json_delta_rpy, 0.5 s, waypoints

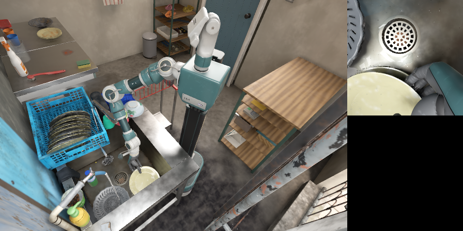R 390 -160 91, 25 74 -62, 3 -65 -76, 37, tips 15 25 124, 21 80 125, 4 75 125, -12 70 122, -29 58 109. Base. Camera 771 195 1251, -61 -26 -75, -48 87 9

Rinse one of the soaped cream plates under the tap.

{"arm": {"position": {"x": 0.6, "y": 2.8, "z": -4.6}, "rotation": {"roll": 0.1, "pitch": -0.1, "yaw": -1.7}, "grip": 0.33, "thumb": {"thumb_x": 0.1, "thumb_y": 5.6, "thumb_z": 0.0}, "index": {"index_x": 0.0, "index_y": 0.2, "index_z": -0.2}, "middle": {"middle_x": 0.1, "middle_y": 0.7, "middle_z": -0.1}, "ring": {"ring_x": -0.1, "ring_y": 0.3, "ring_z": 0.2}, "little": {"little_x": 1.3, "little_y": -1.0, "little_z": -0.2}}, "base": {"forward": 0.2, "left": 0.1, "turn_left": 0.0}}
